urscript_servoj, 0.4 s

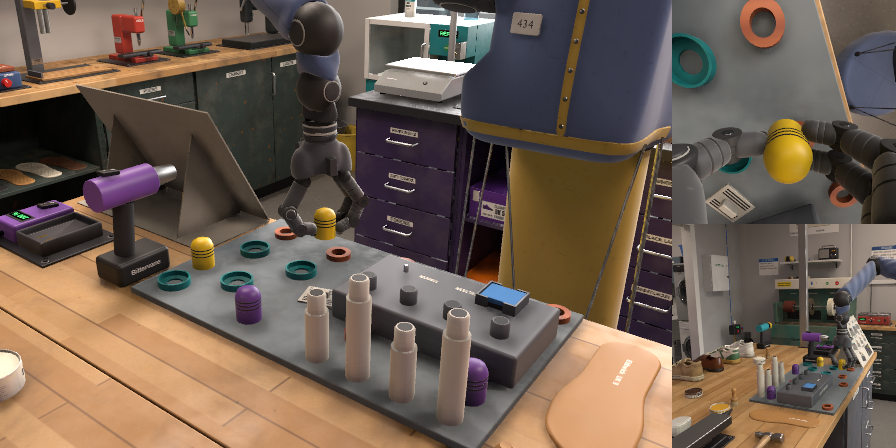R joints 109 43 -124 126 -64 0 14, 598 -219 939, -1 3 -100, -90 43 2, 29, tips 0 -26 158, 15 25 160, -15 26 160. Torso joints 756. Base. Camera 1459 473 1428, -73 -56 -39, -61 79 0
servoj([1.8996, 0.7492, -2.1682, 2.1950, -1.1142, -0.0001, 0.2404])
rq_move(206)
set_thumb([0.000, -0.026, 0.158])
set_index([0.015, 0.025, 0.160])
set_middle([-0.015, 0.026, 0.160])
set_torso([0.756])
set_base([0.000, 0.000, 0.0000])

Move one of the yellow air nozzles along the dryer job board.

servoj([1.8432, 0.8601, -2.1556, 2.2353, -1.1464, -0.0595, 0.1699])
rq_move(231)
set_thumb([0.000, -0.009, 0.149])
set_index([0.015, 0.010, 0.153])
set_middle([-0.015, 0.010, 0.153])
set_base([0.000, 0.000, 0.0007])
